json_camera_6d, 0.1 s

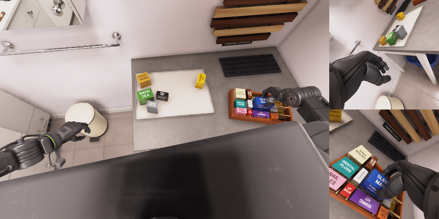R 488 -42 697, 4 49 87, 16 -86 48, 36, tips 12 15 104, 20 63 105, 5 63 105, -8 36 47, -18 35 43. L -332 103 598, 4 32 95, -44 86 -27, 12, tips 13 -26 105, 20 -52 105, 6 -51 105, -9 -34 56, -18 -33 50. Base. Head -12 66. Camera 728, 0 -41 -91
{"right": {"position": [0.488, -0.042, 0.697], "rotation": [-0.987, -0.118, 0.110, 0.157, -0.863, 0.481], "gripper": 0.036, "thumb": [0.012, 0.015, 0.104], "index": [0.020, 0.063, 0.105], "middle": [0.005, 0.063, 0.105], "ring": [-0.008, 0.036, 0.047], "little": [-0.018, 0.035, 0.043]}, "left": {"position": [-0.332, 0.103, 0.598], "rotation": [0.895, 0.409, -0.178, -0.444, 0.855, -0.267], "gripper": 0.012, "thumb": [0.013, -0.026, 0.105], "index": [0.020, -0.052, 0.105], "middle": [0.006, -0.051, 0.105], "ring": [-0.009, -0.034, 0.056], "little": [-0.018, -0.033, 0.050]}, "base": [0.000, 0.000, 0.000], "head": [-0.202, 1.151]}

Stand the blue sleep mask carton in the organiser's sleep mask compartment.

{"right": {"position": [0.489, -0.038, 0.705], "rotation": [-0.987, -0.125, 0.099, 0.156, -0.874, 0.460], "gripper": 0.021, "thumb": [0.013, 0.027, 0.102], "index": [0.020, 0.057, 0.104], "middle": [0.005, 0.057, 0.104], "ring": [-0.008, 0.035, 0.047], "little": [-0.018, 0.035, 0.043]}, "left": {"position": [-0.332, 0.103, 0.597], "rotation": [0.895, 0.409, -0.179, -0.444, 0.855, -0.267], "gripper": 0.012, "thumb": [0.013, -0.026, 0.104], "index": [0.020, -0.052, 0.105], "middle": [0.006, -0.051, 0.104], "ring": [-0.009, -0.034, 0.056], "little": [-0.018, -0.033, 0.050]}, "base": [0.000, 0.000, 0.000], "head": [-0.202, 1.150]}
